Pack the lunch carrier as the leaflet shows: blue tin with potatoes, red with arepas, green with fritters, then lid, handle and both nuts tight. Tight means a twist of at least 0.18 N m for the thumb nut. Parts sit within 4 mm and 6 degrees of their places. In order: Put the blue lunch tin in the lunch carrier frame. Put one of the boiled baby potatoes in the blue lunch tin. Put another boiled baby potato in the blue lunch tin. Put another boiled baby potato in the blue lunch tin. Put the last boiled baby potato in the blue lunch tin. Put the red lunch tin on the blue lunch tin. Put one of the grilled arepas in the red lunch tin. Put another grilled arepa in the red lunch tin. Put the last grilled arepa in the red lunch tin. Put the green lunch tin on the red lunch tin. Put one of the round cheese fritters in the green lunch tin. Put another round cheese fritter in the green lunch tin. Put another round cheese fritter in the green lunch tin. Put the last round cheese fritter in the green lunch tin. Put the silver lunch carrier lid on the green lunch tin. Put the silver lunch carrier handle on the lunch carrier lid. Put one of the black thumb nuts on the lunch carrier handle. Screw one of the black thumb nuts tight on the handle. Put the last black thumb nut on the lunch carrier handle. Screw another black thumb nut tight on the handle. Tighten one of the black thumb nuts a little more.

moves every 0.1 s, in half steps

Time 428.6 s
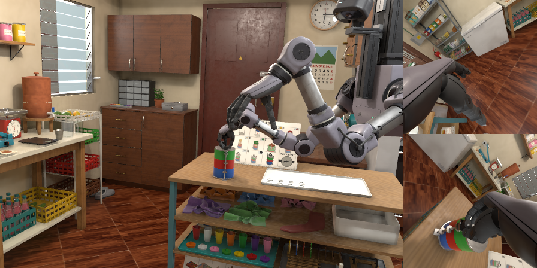C510 R539604710510597522409500542018t514530624i522564626m505563625r488541557l473538553e628591676 L542542493500600500600500502096t515512623i526395624m505394625r484394622l460398603e611558506

R497498501504572498500
hold
R500500500t503520493r500501499l500501499
hold
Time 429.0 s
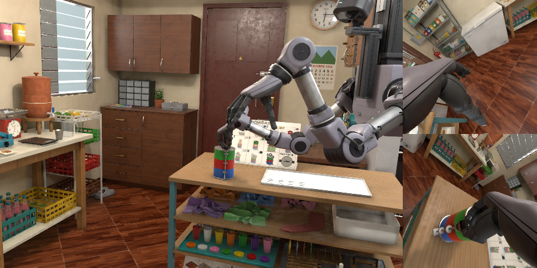C510 R539604710517597519427500568018t514530624i522564625m505563625r488542556l472539551e622588670 L542542493500600500600500502096t515512623i526395624m505394625r484394622l460398603e611558506

Rt502515496i499491498m500494498
Rt501505499i500497499m500498499
Rt500499500i500501500m500501500r500499501l500499501
R500500500500498500500
R501500498500488500500i500501500m500501500
R504500498500450500500t500499500i500501500m500501500
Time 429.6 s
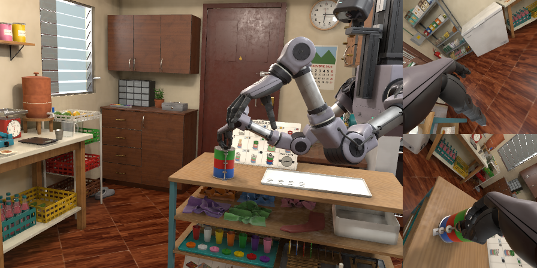C510 R539603710516597520422500562022t514528624i522566626m505565626r488542556l473539552e623588671 L542542493500600500600500502096t515512623i526395624m505394625r484394622l460398603e611558506

R507500497500408500500t500497500i500503500m500503500
R508498498500386500500t500495500i500504500m500505500r500499503l500499502
R507498500500380500500t500497500r500499505l500499505
R506498502497378501500r500499506
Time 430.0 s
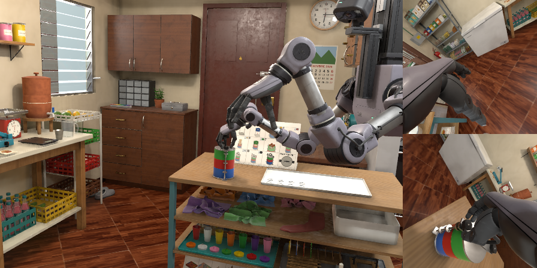C510 R540604710497596527401501487031t514524624i522570626m505570626r489541560l473538555e635592686 L542542493500600500600500502096t515512623i526395624m505394625r484394622l460398603e611558506

R508500503497376501500t501500500r500499506l500500505
R507498505497378501500
R504496505496382499500
R502496508496382499500r500500501l500500501
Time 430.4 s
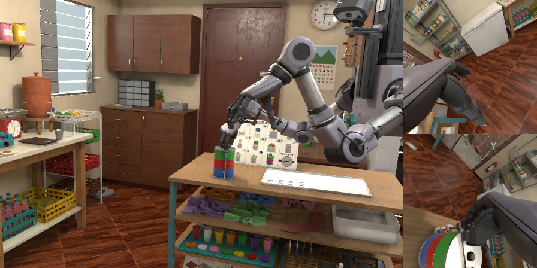C510 R540603710479597516445502416031t515524624i523570626m505570626r489540565l473538559e637581706 L542542493500600500600500502096t515512623i526395624m505394625r484394622l460398603e611558506

R502498508497386501500
R501500503496424502500
hold
hold
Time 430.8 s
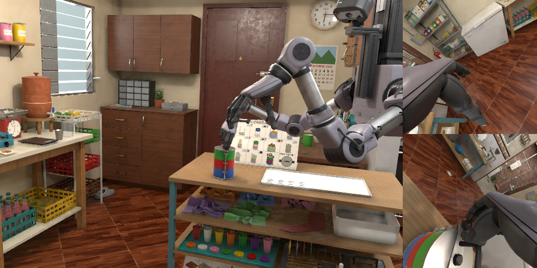C510 R540604710474596503486500401031t515524624i523570626m505570626r489540566l473538559e626572706 L542542493500600500600500502096t515512623i526395624m505394625r484394622l460398603e611558506

hold
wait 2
Rt500503500i500495500m500496500
R500500500500502500500t500505500i499494500m500494500
Ri499493500m500494500
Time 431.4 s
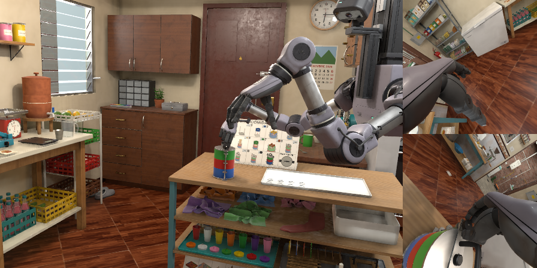C510 R540604710474597504485500401023t515527624i522565626m505566626r489540566l473538559e626572706 L542542493500600500600500502096t515512623i526395624m505394625r484394622l460398603e611558506

R500500500500504500500t500504500i500495499m500494499
Rt500501500i500497499m500499499
R500500500501510498500t501513497i499492498m500495498r500500499l500500499
R498500499501550498500t502524492i499487496m500490496r500500497l500500497
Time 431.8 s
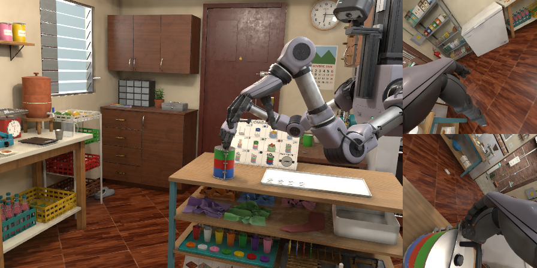C510 R540604710475597506478500402019t515529624i522564626m505563625r489540565l473538559e627573706 L542542493500600500600500502096t515512623i526395624m505394625r484394622l460398603e611558506

R499500494500592500500t503528489i499484494m500487494
R497500493500614500500t503525491r500500497l500500498
R496498495499618502500t503522492i499485495m500489495r500500497l500500498
R496498495501620503500t504521492i499486495m500490496l500500498
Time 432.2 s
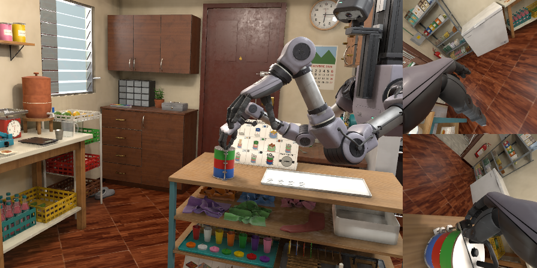C510 R540604710487597522414500449018t514530624i522564625m505563625r489540561l473538555e638585703 L542542493500600500600500502096t515512623i526395624m505394625r484394622l460398603e611558506

R495498497502620501500t504521493i499487496m500491497r500500497l500500498
R492498497502620501500t503519493i499487496l500501498
R492498497503620499500t503519494r500501497l500501498
R493500500501618498500t502518494i499488496m500492497l500501498
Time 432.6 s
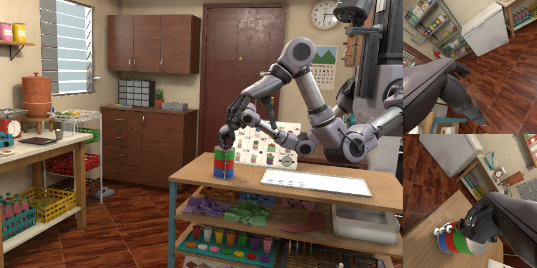C510 R539604710508597523405500532018t515530624i522564626m505562625r488540558l473539553e632592682 L542542493500600500600500502096t515512623i526395624m505394625r484394622l460398603e611558506

R493500500501614498500m500493497l500501498
R496500499504572498500r500501499
Ri499489497l500501499
hold
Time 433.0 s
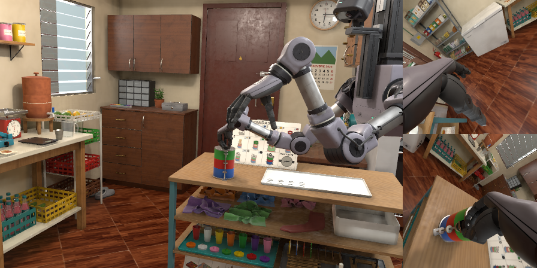C510 R539604710517597519427500568018t514529624i522563626m505562625r488542556l472540551e622588670 L542542493500600500600500502096t515512623i526395624m505394625r484394622l460398603e611558506

Rt503513496i499492497m500496498r500502499
hold
hold
Rt503514496i499491498m500495498
Rt503516495i499490497m500494497
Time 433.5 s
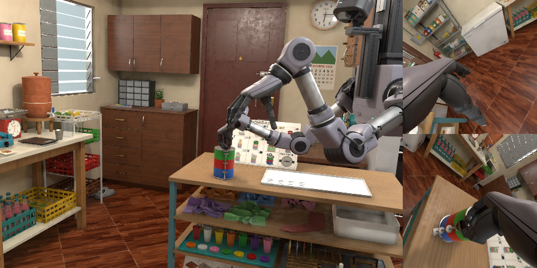C510 R539604710518597519426500568019t515529624i522564625m505563625r488543555l472540551e622588670 L542542493500600500600500502096t515512623i526395624m505394625r484394622l460398603e611558506

Rt503517495i499489497m500493497
hold
Rt503518494
Rt503520493i499488496m500492497
Rt502510497i499494498m500496498
Rt500499500i500499500m500499500
R498498499500498500500i500501500m500501500
hold
R501500498500472500500t501500500i500501500m500501500
R504500498500428500500t500499500i500501500m500501500
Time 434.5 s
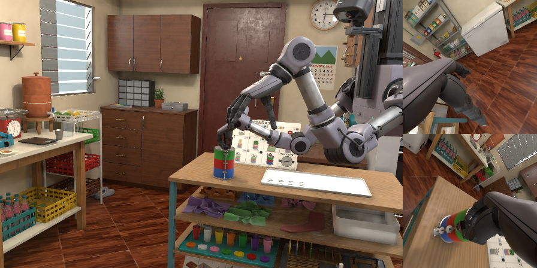C510 R539603710516597520422500562023t515527624i522565626m505565625r488543555l472540551e623589671 L542542493500600500600500502096t515512623i526395624m505394625r484394622l460398603e611558506

R507500497500392500500t500496500i500504500m500504500
R508498498499382502500m500504499
R507498500499380502500t500498500i500503500r500499502l500499501
R508498503498380499500i500502500m500502500r500498505l500499504
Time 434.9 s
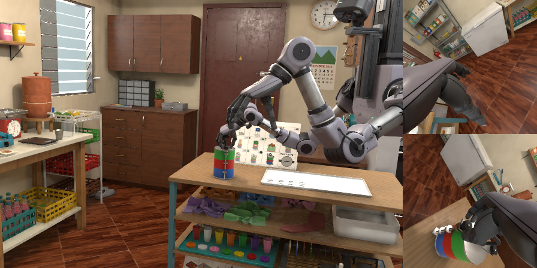C510 R539604710497596527401501486030t515524624i522569626m505569624r488543556l472540551e636591690 L542542493500600500600500502096t515512623i526395624m505394625r484394622l460398603e611558506

R507498505497382501500r500497506l500499504
R505496506497378501500r500498507l500499505
R504498508497382501500r500499505l500499504
R502500508496378499500l500499504
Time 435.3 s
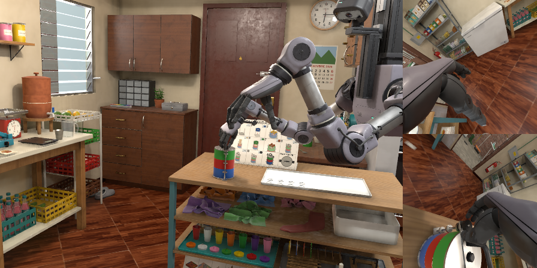C510 R540604710479596516445502416031t515524624i523570626m505570625r489540564l473538557e635580707 L542542493500600500600500502096t515512623i526395624m505394625r484394622l460398603e611558506

R500500507496404499500r500500502
R500496500496448499500
R503500499498486499500
hold
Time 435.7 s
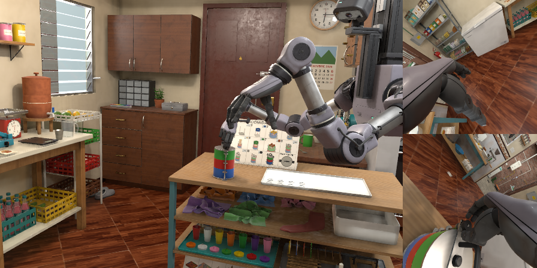C510 R540603710474597503487500401031t515524624i523570626m505570625r489540566l473538559e625572705 L542542493500600500600500502096t515512623i526395624m505394625r484394622l460398603e611558506

hold
hold
hold
R501500503
hold
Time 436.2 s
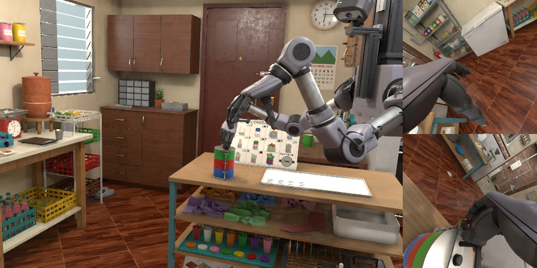C510 R540604711474597503486500401031t515524624i523570626m505570625r489540566l473538559e625572706 L542542493500600500600500502096t515512623i526395624m505394625r484394622l460398603e611558506

hold
hold
R500500500500502500500i500497500m500499501
Rt500504501i499494500m500496501
R500502500500502500500t500508500m500495500
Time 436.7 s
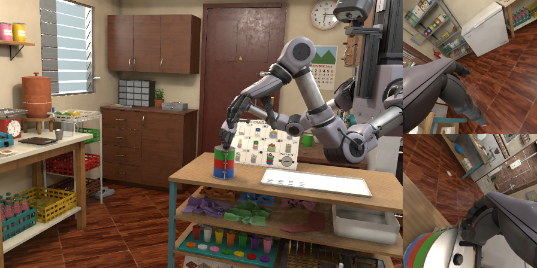C510 R540604711475597504485500401026t515526624i522566626m505567626r489540566l473538559e626572706 L542542493500600500600500502096t515512623i526395624m505394625r484394622l460398603e611558506

R500500500500504500500t500504500i499494499m500494499
R500500500t500505500i500498500m500494500
R500500500500510500500t501509497i500494498m500496498r500500499l500500499
R499500497500546500500t502520494i499489497m500492496r500500497l500500497
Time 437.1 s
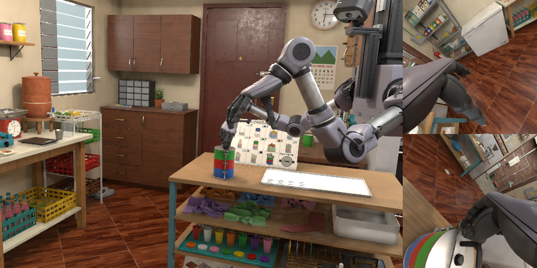C510 R540604711475597506478500402020t515529624i522564625m505564625r489540565l473538559e627573706 L542542493500600500600500502096t515512623i526395624m505394625r484394622l460398603e611558506

R499500494500584500500t503525491i499487496m500490495
R497500493500604500500i499486495m500489495r500500497l500500498
R496500495499600502500t503524491m500488495r500500497l500500498
R497498498501564503500t503523491l500500498
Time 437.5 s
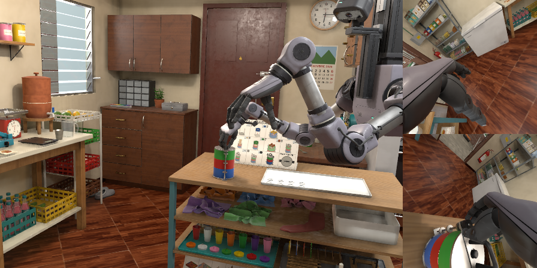C510 R540604710484597520421500439018t514531624i522563625m505564625r489540561l473538556e639584705 L542542493500600500600500502096t515512623i526395624m505394625r484394622l460398603e611558506

Ri499488496m500489495r500500497l500500498
hold
R499498502500500500500t504522492m500490496r500501497l500501498
hold
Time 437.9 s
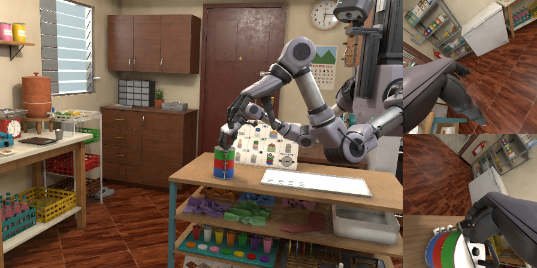C510 R540604710485597521418500443018t514530624i522563625m505564625r488541558l473538553e639585703 L542542493500600500600500502096t515512623i526395624m505394625r484394622l460398603e611558506

hold
Rr500501499l500501498
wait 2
Rt503521493r500501499l500501499
R499498502500506500500
R496500499500544500500i499489497
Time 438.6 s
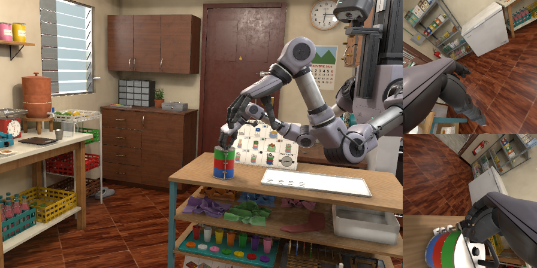C510 R540604710486597521417500444018t515530624i522563625m505564625r488543556l472540550e639585703 L542542493500600500600500502096t515512623i526395624m505394625r484394622l460398603e611558506

R494500498500584500500
R497498498502572501500i499488496
R498498499502532501500
hold
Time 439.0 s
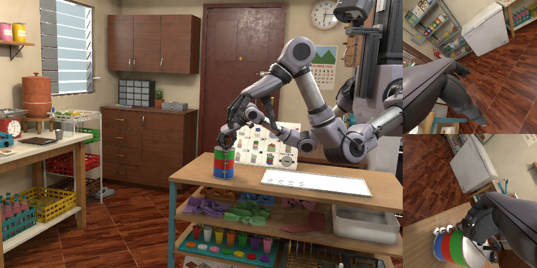C510 R540604710495597525402500482018t515530624i522563625m505564625r488543556l472540550e637591692 L542542493500600500600500502096t515512623i526395624m505394625r484394622l460398603e611558506

hold
Rt502520493m500491496
hold
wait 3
R496500502501548498500
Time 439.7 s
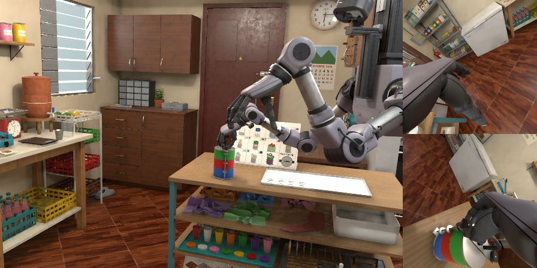C510 R540604710496597525401500485018t515530624i522564625m505564625r488543556l472540550e637591692 L542542493500600500600500502096t515512623i526395624m505394625r484394622l460398603e611558506

R493500503501590498500
R496500499500572500500
R499498502502528501500t503523492m500491496
R499498502503506499500
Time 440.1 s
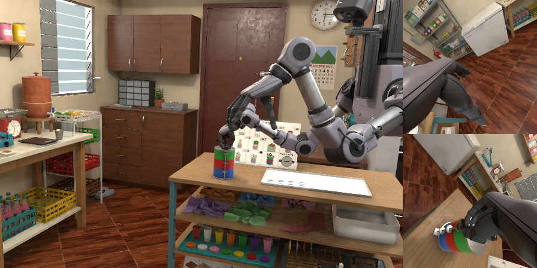C510 R539604710506597524403500526018t514530624i522563625m505563625r488543556l472540550e631592680 L542542493500600500600500502096t515512623i526395624m505394625r484394622l460398603e611558506

hold
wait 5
Rt502512496i500494498m500495498
R501498503500498500500t500501500i500499500m500499500
Rt500499500i500501500m500501500
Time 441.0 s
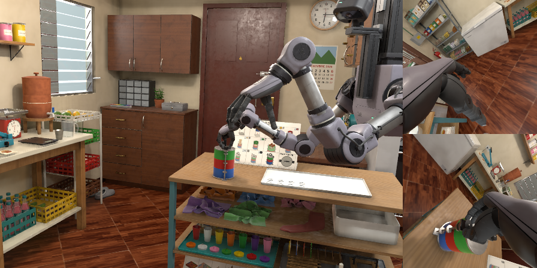C510 R539604710507597525403500525019t514529624i522563625m505564625r488543556l472540550e631592679 L542542493500600500600500502096t515512623i526395624m505394625r484394622l460398603e611558506

R501500503500490500500
R504500501500452500500t500500499i500501500m500501500
R507500500500410500500i500501500m500502500
R508500503500388500500t499497500i500504500m500504500
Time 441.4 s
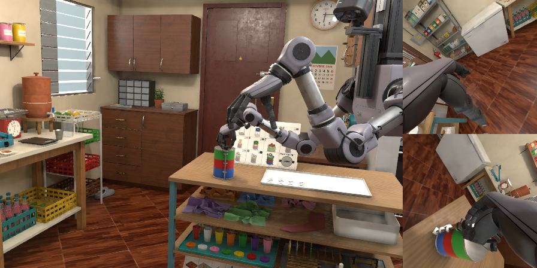C510 R539604710498596526400500492023t515527624i522566625m505565625r488543556l472540550e635592689 L542542493500600500600500502096t515512623i526395624m505394625r484394622l460398603e611558506

R506500502498384499500i500503500
R505498503497382501500i500503500
R504496505497384501500t500499500i500501500r500499502l500499502
R503498507497384501500t501499500m500501500r500498506l500499504
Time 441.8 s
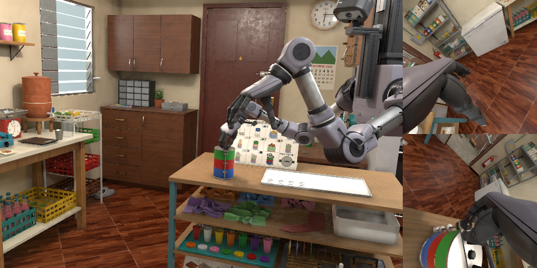C510 R540604711480596518439502421029t514524624i522569625m505569625r488542556l472540551e636581706 L542542493500600500600500502096t515512623i526395624m505394625r484394622l460398603e611558506

R503500507496392499500r500497507l500499505
R502500501496430499500r500499506l500499505
R501500498497470501500i500501500l500499504
Rr500500502l500499503
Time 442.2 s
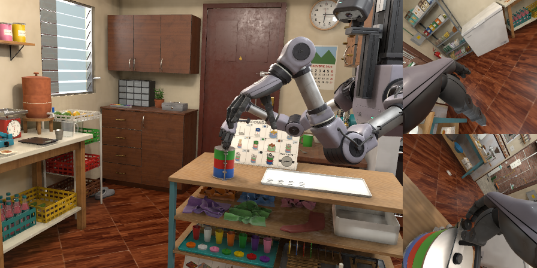C510 R540604711474596504486500401030t515524624i522569625m505569625r489540564l473538557e626572706 L542542493500600500600500502096t515512623i526395624m505394625r484394622l460398603e611558506

R500500500r500500502l500499502
hold
hold
R501500498
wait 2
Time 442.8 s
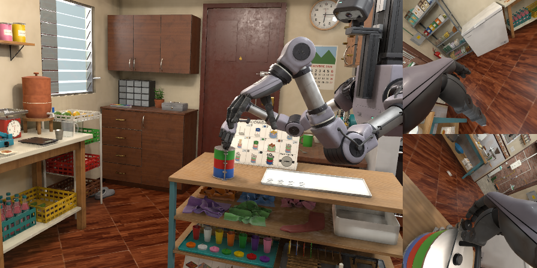C510 R540604711474597504486500401031t515524624i523570625m505569625r489540566l473537559e626572706 L542542493500600500600500502096t515512623i526395624m505394625r484394622l460398603e611558506

hold
R500500500500502500500t500503500i500497500m500497500
Rt500506500i500495500m500496500
R501500498500502500500t500504500m500496500
R498500499500504500500t500504500i500495500m500496500
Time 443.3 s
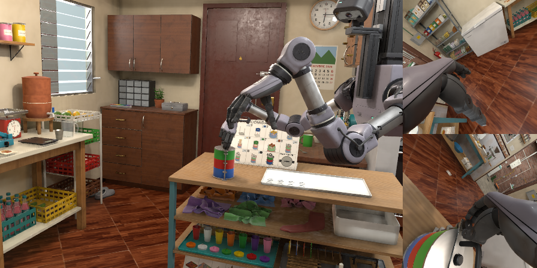C510 R540604710474597504484500401023t515527624i522565625m505565625r489540566l473537559e626573706 L542542493500600500600500502096t515512623i526395624m505394625r484394622l460398603e611558506

Rt500499500i500495500m500496500
R499500497500510500500i500498500m500499500
R499500497500550500500t501512497i500495498m500496498r500500499l500500499
R499500494501592498500t502526492i499490496m500491496r500500497l500500498
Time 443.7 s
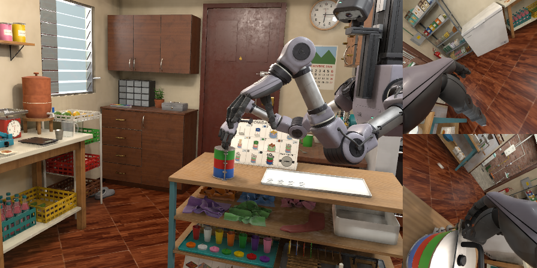C510 R540604710477597511460501408019t515529624i522564625m505564625r489540565l473537559e630575707 L542542493500600500600500502096t515512623i526395624m505394625r484394622l460398603e611558506

R497500493500614500500t504532487i499485494m500487494l500500497
R496498492499618502500t504529488m500486493r500500497
R495498494501620503500i499484495m500485494r500500497l500500498
R493498495501620503500t505528489i499485495l500500498
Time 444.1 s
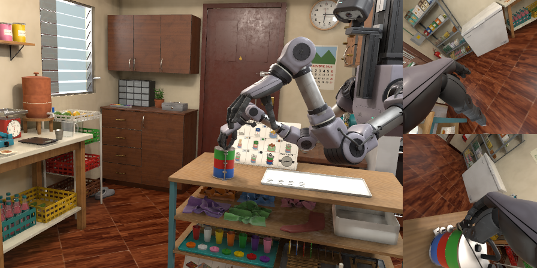C510 R540604710493597524405500469017t514531624i522563625m505564625r489540561l473538555e638588699 L542542493500600500600500502096t515512623i526395624m505394625r484394622l460398603e611558506

R492498497502620501500t505527489m500486494r500500497l500500498
R491498499503620499500t505525491i499487496m500487495l500501498
R493500500501620498500t504523492i499488496m500488495r500501497l500501498
R493500503503610499500t504521492i499489496m500489495l500501498
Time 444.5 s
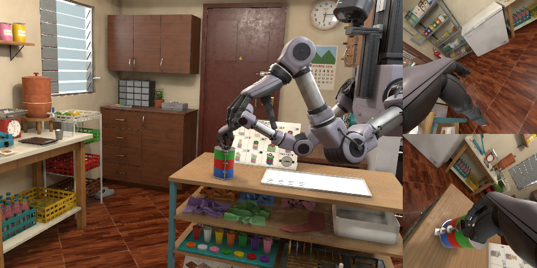C510 R539604710512597520414500551018t514530624i522563625m505564625r488541558l473538553e628591676 L542542493500600500600500502096t515512623i526395624m505394625r484394622l460398603e611558506

R496500502504570498500t504520493i499489497m500489496r500501498
R498500499504530498500i499490497m500490496r500501499l500501499
R500500500r500501499l500501499
Rr500501499l500501499
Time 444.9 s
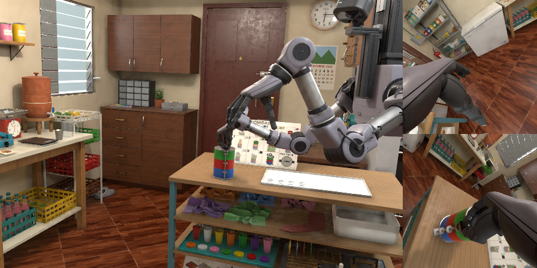C510 R539604710517597519427500568018t514530624i522563625m505564625r488542556l472540551e622588670 L542542493500600500600500502096t515512623i526395624m505394625r484394622l460398603e611558506

hold
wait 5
R500500500500498500500t504518494i499491497m500491496
R502500501t502508498i500496499m500496499
R502500501500496500500t499500500i500501500m500500501
